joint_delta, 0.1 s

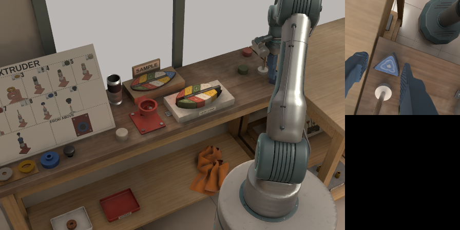R joints 59 39 90 -5 57 -36, 310 -510 50, -12 4 -99, 34 94 0, 66. Torso joints 87. Base. Camera -193 740 1049, 45 -56 -69, -77 -64 2

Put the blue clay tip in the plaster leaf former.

R500514505499482507500 B500500500
